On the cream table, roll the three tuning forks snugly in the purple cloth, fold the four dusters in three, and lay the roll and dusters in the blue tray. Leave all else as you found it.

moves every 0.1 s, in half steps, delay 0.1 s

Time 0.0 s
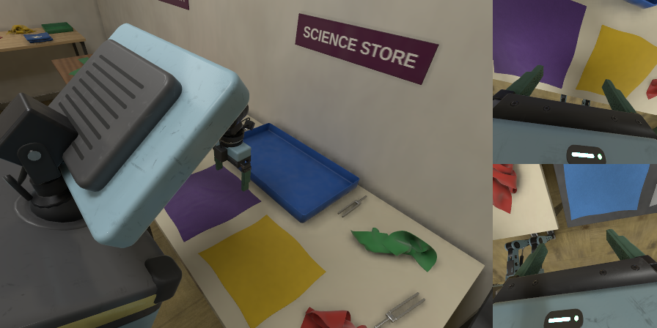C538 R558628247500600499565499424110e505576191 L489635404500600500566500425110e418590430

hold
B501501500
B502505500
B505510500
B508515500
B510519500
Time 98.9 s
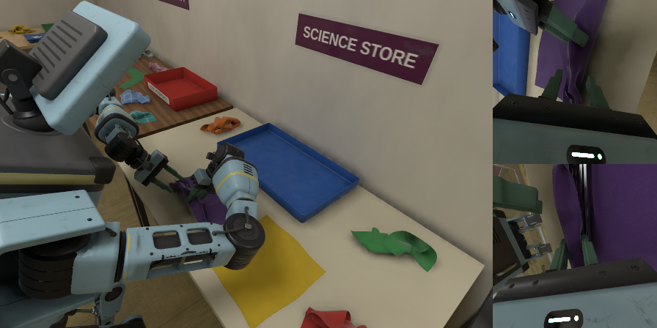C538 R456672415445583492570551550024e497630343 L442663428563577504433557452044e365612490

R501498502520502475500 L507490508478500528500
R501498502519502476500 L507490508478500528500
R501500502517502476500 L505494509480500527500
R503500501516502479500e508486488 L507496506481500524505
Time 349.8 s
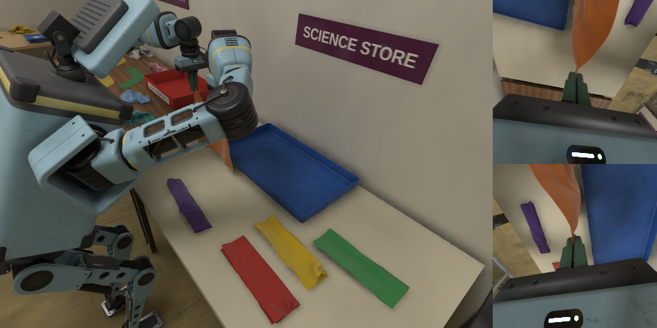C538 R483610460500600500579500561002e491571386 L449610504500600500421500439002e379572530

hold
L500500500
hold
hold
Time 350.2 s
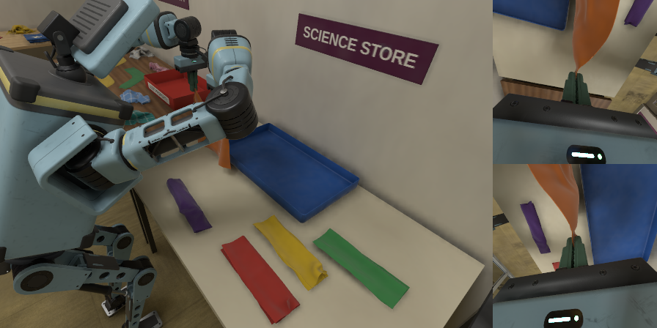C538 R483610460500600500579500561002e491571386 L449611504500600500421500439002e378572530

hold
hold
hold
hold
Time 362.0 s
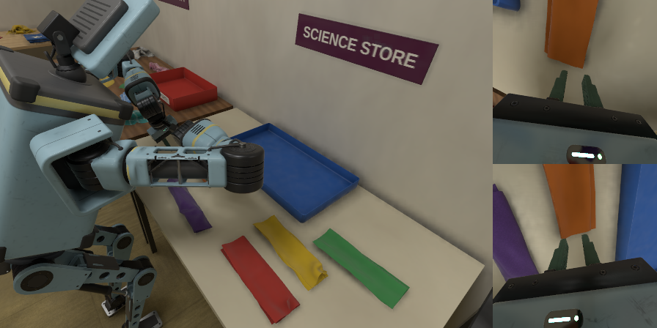C538 R469666443523595519574470561027e497595371 L427666491522596519426529439029e370595541

R499462503486500518500 L508460503486500518500
R499470503488500513500 L508468503488500513500
R500484500492500507500 L505482502492500507500
R500494500
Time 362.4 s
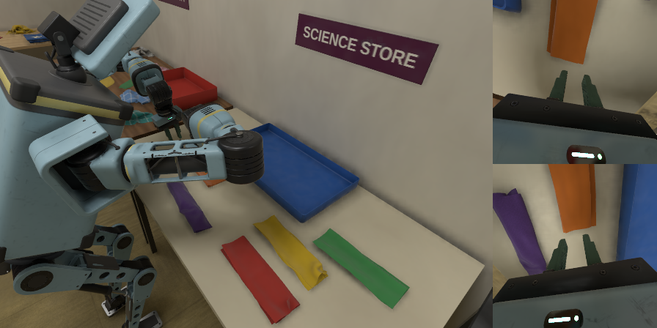C538 R468658444511599509576486563030e497591372 L428658492511599509424514437029e369592542

hold
hold
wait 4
R499502498
hold
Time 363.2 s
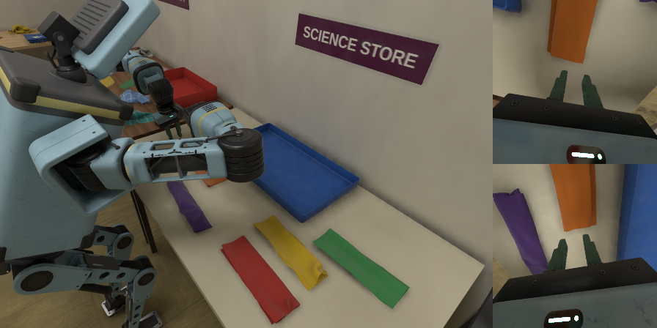C538 R468658444511599508576486563030e497591372 L428658492511599508424514437029e369592542

hold
hold
R501502502501508502500 L502502499500492500503
R501504504501514502500 L504504500498486501500
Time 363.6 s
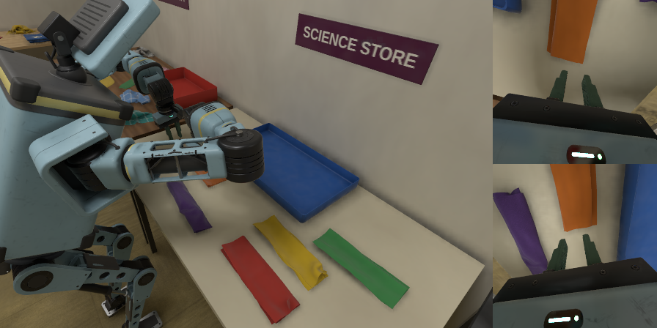C538 R468658444511599508578487561030e497591372 L428658492511599509425514435031e369592542

R501506504501518502500 L504506500498482501500
R500506504501522502503 L504508500498478501500
R500506504501526502500 L506508498498476501500
R501508504501526502500 L507508497498474501500
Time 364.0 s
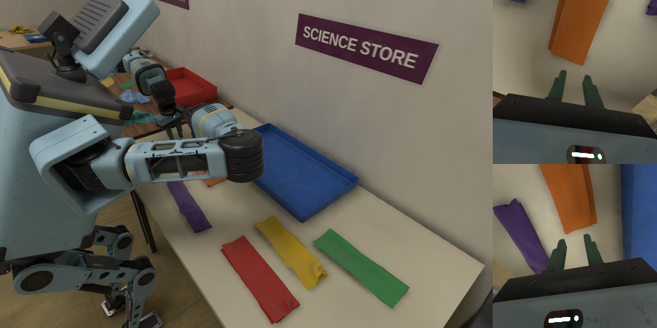C538 R468659445510599507587487548033e497592373 L430659492509599508436512424032e371594541

R501510504499528503500 L508508499498472501500
R500510506500530504500 L506510500498470501500
R500508506501532504500 L506510500496470501500e509502495
R500508506501534504500 L508510499496468500503
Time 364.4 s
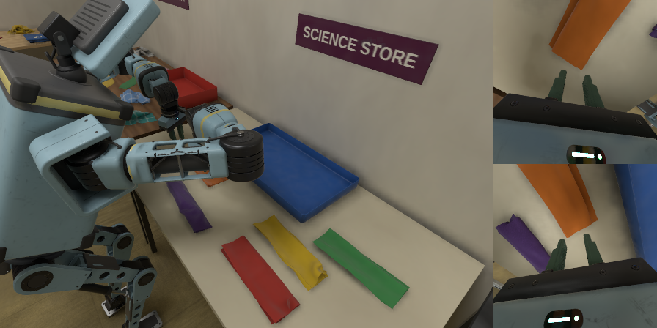C538 R469661446509599505596490528033e497593375 L431661491506599508454510412032e373595540

R500510506501534502500 L510508498497466499500
R500512506499534503503e501500513 L507510497498466501500
R502510506500536504500 L507510497496466501500
R502510506501538504500 L508512499496464500500
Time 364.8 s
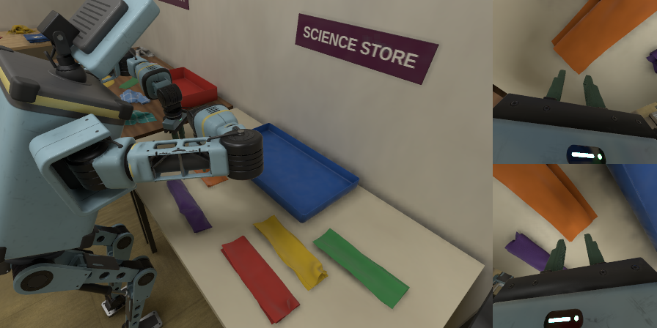C538 R469664447508600502600492498036e497594378 L433664491504600507481507402035e375597539

R500510506501536504500 L510510498496464500500
R500510506501536504500 L510510498496466501500
R500512506501536504500 L507512497498466501500
R500512506501536504500 L508512499498466501503e509504495
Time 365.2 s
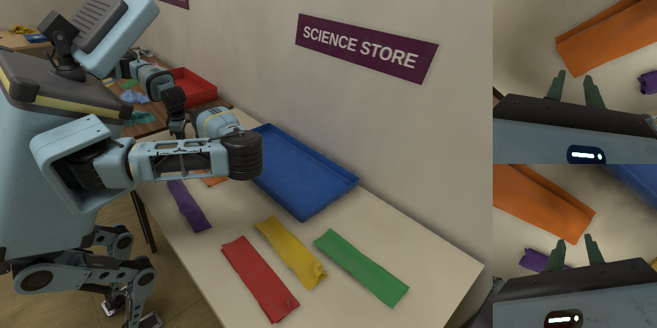C538 R469666448506600502597495474036e497596379 L435666491502600505504505400035e376599538

R500510506500534504500 L508510499496466500500
R500508506499534503500e500502511 L508508499496466500500
R500508506501532502500e498500511 L507508497498468501500
R500508506501532504503e498502507 L507510497498470501500
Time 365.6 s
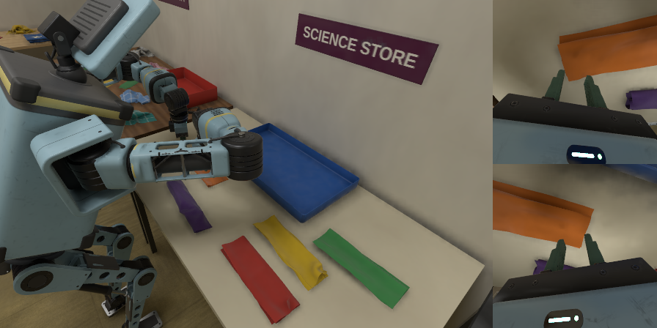C538 R469668450504600500587496451036e497597381 L436668490501600503529503404038e378601537

R501510504501530504500 L507510497498472501500
R500510504499528503500 L506510498496472501500
R500508504501526502500 L506506500496474500500
R500506504501524502500 L506506500497476499500
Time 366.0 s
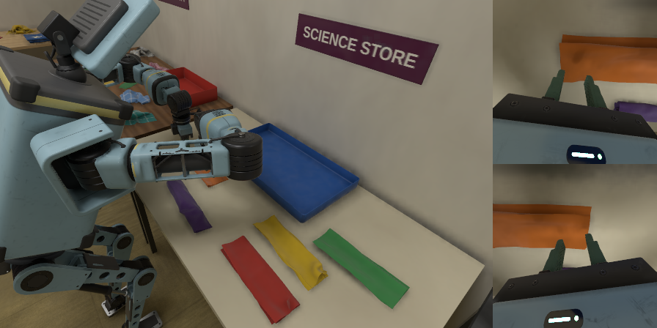C538 R469670451502600500574498433039e497599382 L438670490500600501548501412038e378602536

R501506502501520502500 L506506500498480501500
R501504502501518502500 L506506498498482501503
R501504504501516502500 L504506499500486500500
R501504504501512502500 L502504499500488500500
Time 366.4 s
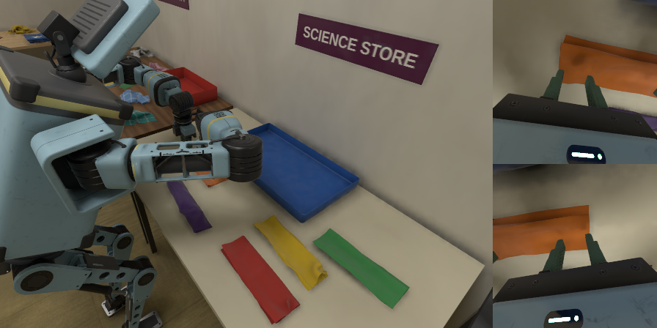C538 R469671451501600500564500423039e497600382 L439671490499600500560500420041e379604536

hold
R500500500500502500500
hold
hold
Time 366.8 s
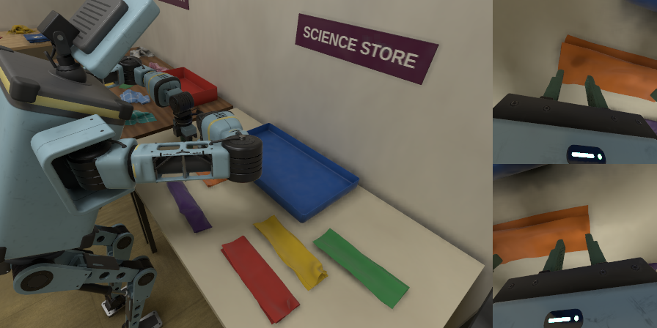C538 R469671452500600500562500422039e497600382 L439671490499600500562500421041e379604536

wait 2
R498508501 L502508499
R498516501 L503516501
R500520500 L500520500
R500522500 L500522500
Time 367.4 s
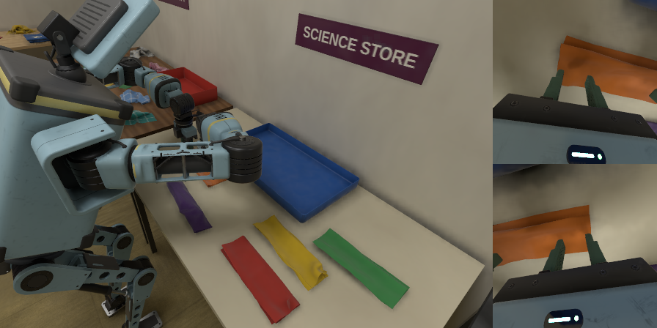C538 R469674452500600500562500422039e497602382 L439674490499600500562500421041e379606536

R500520500 L500520500
R500516500 L500516500
Le500498500
R500504500
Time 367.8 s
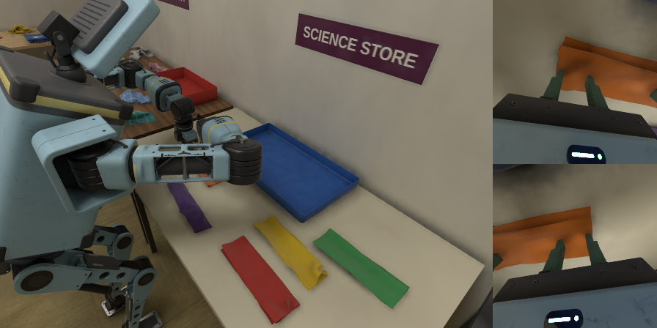C538 R469677452500600500562500422039e497604383 L439677490499600500562500421041e379607535

hold
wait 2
R500502500 L501502502
R500504500 L500506500
R500508500 L500508500
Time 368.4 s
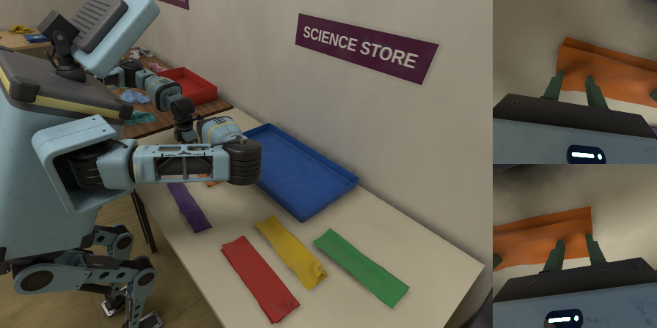C538 R469678452500600500562500422039e497604383 L439678490499600500562500421041e380607535

R500508500 L500506500
R500506500 L500506500499500498497
R500506500 L500506500499500498509
R500508500 L500506500500500500500
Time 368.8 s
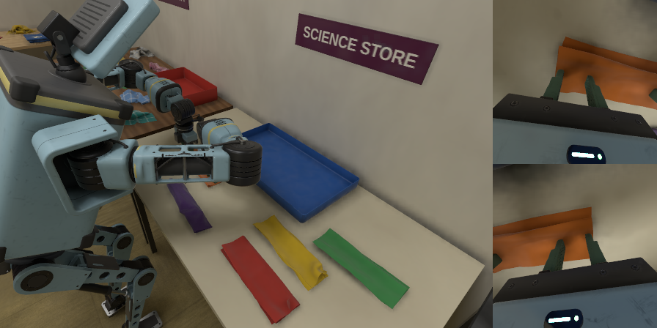C538 R469679452501600500562500422039e497605383 L439679490500600500562500421039e379608535

R500508500500500500496 L500508500500500500495
R499508503 L502506499
R498506505501500502494 L503506497498500501494
R496506506 L505506496
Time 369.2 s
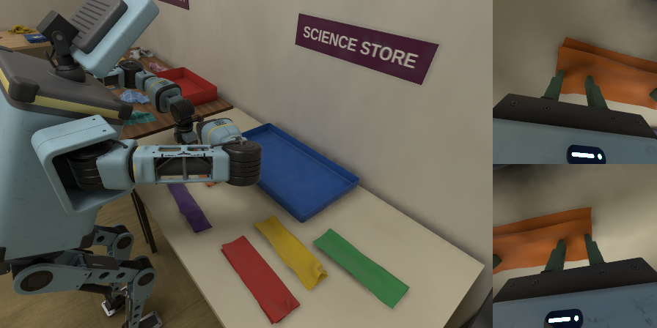C538 R469679452501600500562499422030e497605384 L439679490500600500562500421040e380608535

R495506504501500502494 L504506494
R495506504 L504506494500500500500
R495506504500500500495 L502506495500500500494
R495506504 L502506495
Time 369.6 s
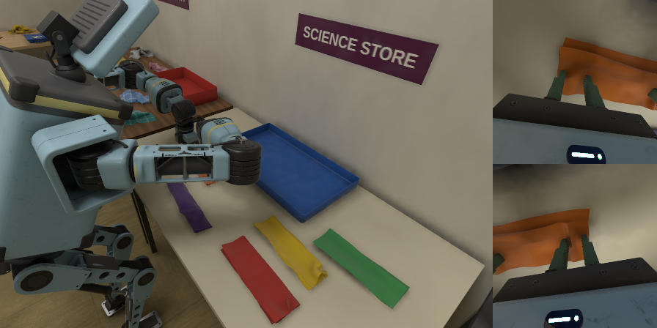C538 R468679453501600500562500422020e496605385 L440679489499600500562500422028e381608534

R495506504501500502494 L505506496500500500494
R496506506 L505506496
R496506506501500502496 L502508495498500501494
R495506504 L502506495
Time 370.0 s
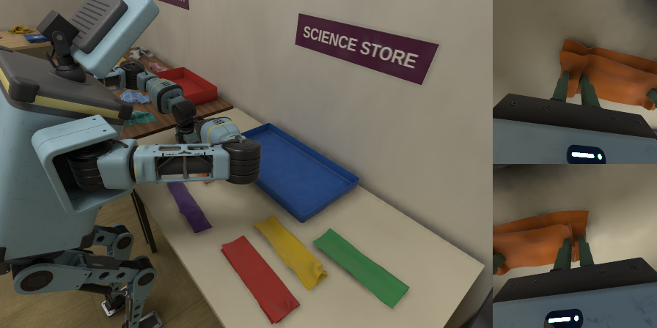C538 R468679454500600500562500422011e496605386 L441679488499600500562501422017e382608533

R495506504500500500497 L504506494499500498494
R495506504
R497506503500500500497 L502506495500500500496
R497506503 L504506494
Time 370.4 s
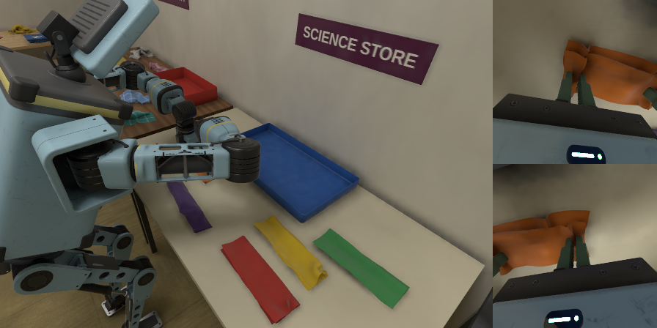C538 R467679455501600500562500422002e496605387 L442679487500600500562500422009e382608533

R497506503 L505508496498500501497
R497506503
R499506503501500502497 L500506500498500501497
hold
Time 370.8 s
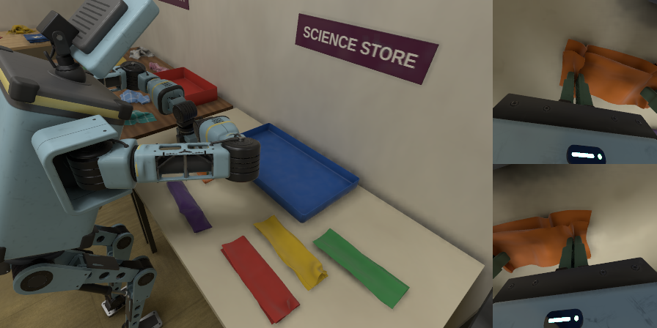C538 R466679456501600500562500422002e496605388 L442679486500600500562500422005e383609532

hold
R500508500500500500504
hold
L500506500500500500504
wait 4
R500506500
hold
R500506500500500500510
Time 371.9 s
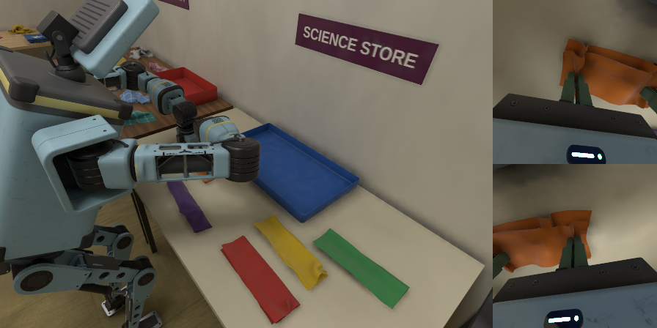C538 R466679456501600500562500422002e496605388 L442679486500600500562500422005e383609532

R501506497500500500505
R504506494
R506506493499500503497
R504506494499500503511
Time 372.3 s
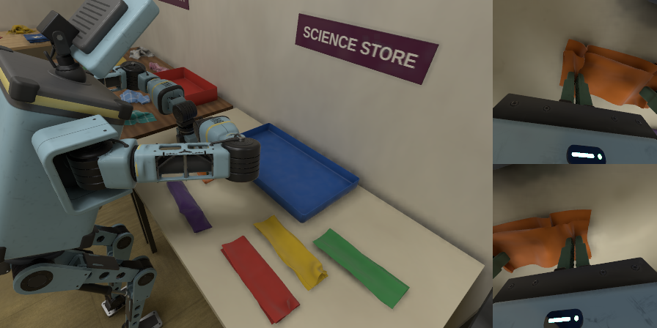C538 R467679455501600500562500422008e496605387 L442679486500600500562500422005e383609532

R504506494
R504506494500502500505
R506506493
R505506492500500500505
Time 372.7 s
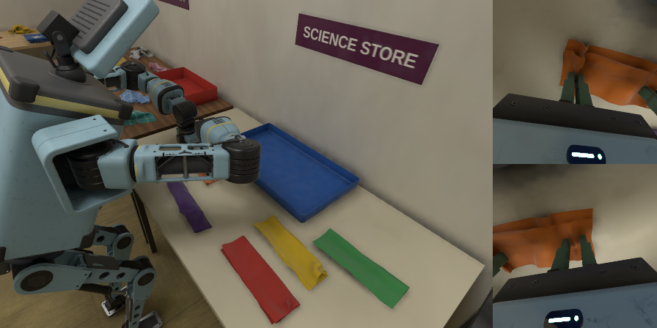C538 R467679454500600500562500421020e496605386 L442679486500600500562500422005e383609532

R503506492
R504506494500500500505
R504506494
R504506494498500501506
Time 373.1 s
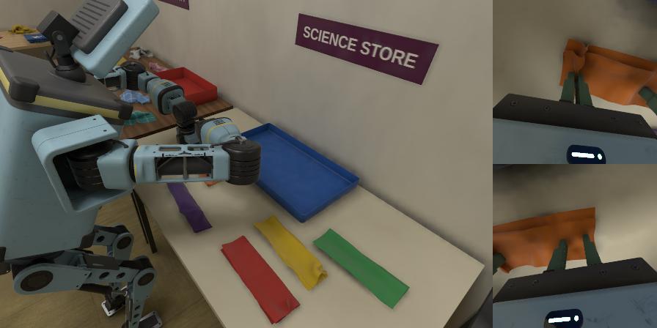C538 R468679453501600500562500422029e497605384 L442679486500600500562500422005e383609532

R504506494
R506506493500500500505
R505506492
hold
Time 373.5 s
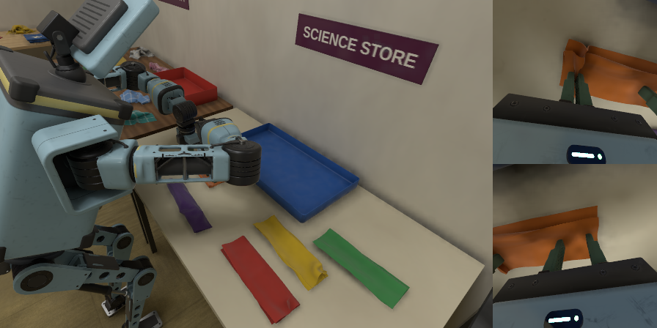C538 R469679452501600500562500422040e497605383 L442679486500600500562500422005e383609532

hold
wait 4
R501508497498500501506
R500508500497500499500
R498508501
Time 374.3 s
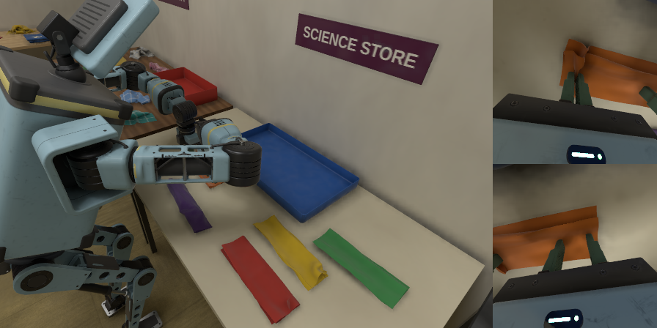C538 R469679452501600500562499422045e497605384 L442679486500600500562500422005e383609532

R500508500497500499500
hold
hold
hold
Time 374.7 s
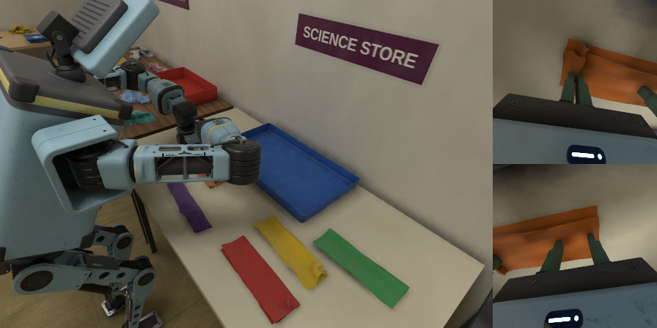C538 R469679452502600499562498422045e496605385 L442679486500600500562500422005e383609532

hold
R498508501500500500495
R496508501
R495508504500500500494
R497508503498500501495
R497508503498500501494
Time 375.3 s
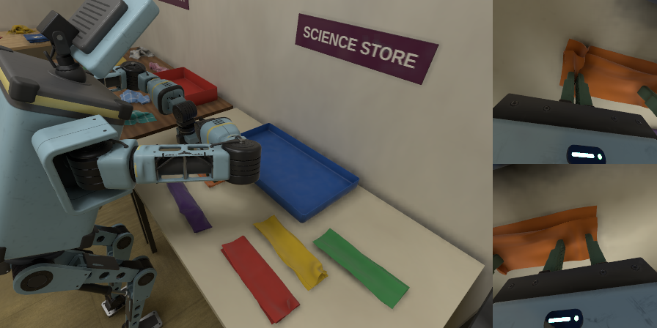C538 R468679453502600499562498422036e496605386 L442679486500600500562500422005e383609532

R497508503500500500494
R497508503500502500494
R495508504
R495508504499500503494
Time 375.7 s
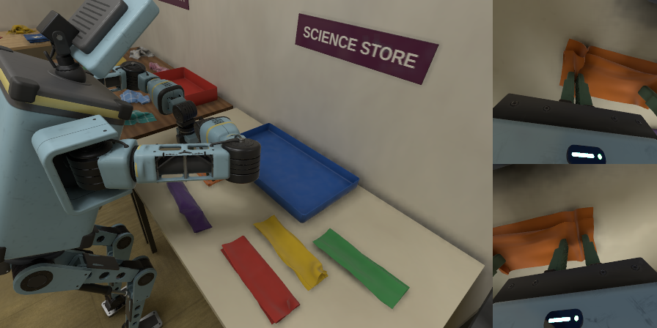C538 R468679454502600498562497421027e496605387 L442679486500600500562500422005e383609532

R495508504
R497508503500500500494
R495508504
R495508504500500500494
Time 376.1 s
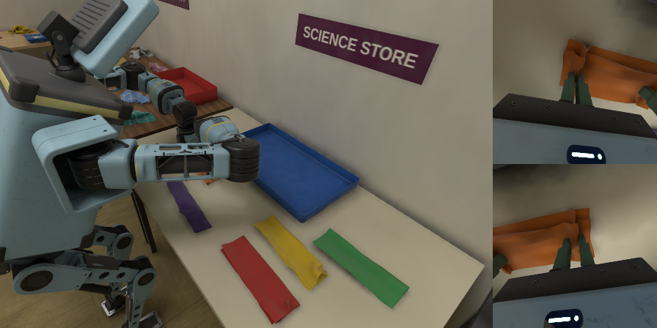C538 R467679455502600498562497421015e496606388 L442679486500600500562500422005e383609532

R496508506
R497508503501500502497
R495508504
R495508504500500500497
